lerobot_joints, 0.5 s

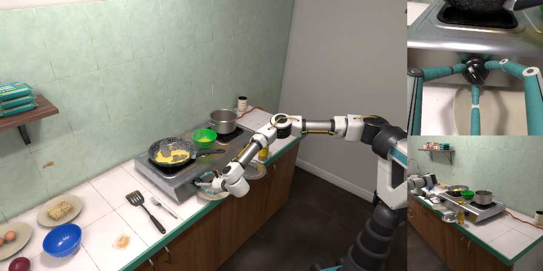R joints 87 32 -106 67 -147 83 43, 767 -412 66, 46 -73 -50, -88 -31 -37, 37, tips 0 -23 198, 24 11 200, -21 13 200. Torso joints 377. Base. Camera 949 643 1040, -16 -83 -54, -98 20 -1
{"j1.pos": 86.9, "j2.pos": 32.0, "j3.pos": -106.1, "j4.pos": 67.4, "j5.pos": -147.4, "j6.pos": 83.5, "j7.pos": 42.8, "grip.pos": 21, "thumb_x.pos": 0.0, "thumb_y.pos": -23.1, "thumb_z.pos": 198.2, "index_x.pos": 24.5, "index_y.pos": 11.4, "index_z.pos": 199.9, "middle_x.pos": -21.0, "middle_y.pos": 13.2, "middle_z.pos": 199.6, "t1.pos": 377.4, "forward.pos": 0.0, "left.pos": 0.0, "turn_left.pos": 0.0}

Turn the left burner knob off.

{"j1.pos": 84.2, "j2.pos": 33.2, "j3.pos": -100.5, "j4.pos": 68.5, "j5.pos": -151.1, "j6.pos": 85.2, "j7.pos": 73.0, "grip.pos": 13, "thumb_x.pos": 0.0, "thumb_y.pos": -6.1, "thumb_z.pos": 193.1, "index_x.pos": -3.4, "index_y.pos": -2.0, "index_z.pos": 189.9, "middle_x.pos": 4.4, "middle_y.pos": -2.5, "middle_z.pos": 189.6, "t1.pos": 376.8, "forward.pos": -0.2, "left.pos": -0.1, "turn_left.pos": 0.0}
